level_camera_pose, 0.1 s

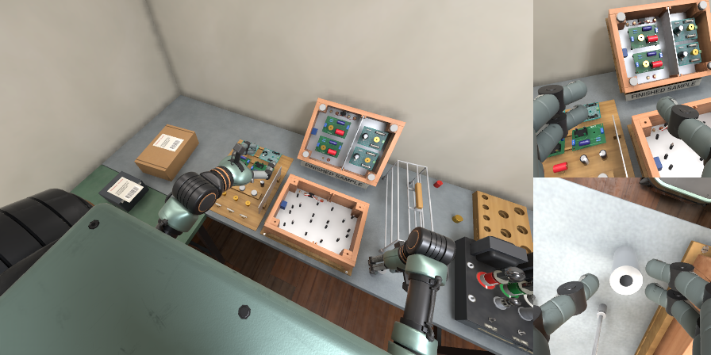R 371 736 150, 0 100 0, -100 0 10, 39, tips 0 -29 145, 12 28 146, -12 28 147. L -15 488 402, 57 38 73, 76 10 -64, 59, tips 0 39 146, 12 -37 147, -12 -37 147. Base. Camera 1609, 0 83 56, 100 0 0
R593684287500600500400500510039t500500500i500500500m500500500 L496622351557538573576510436059t500500500i500500500m500500500 B500500500

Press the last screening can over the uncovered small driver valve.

R593687288500600500400500510032t500505500i500497500m500496500 Lt500500501
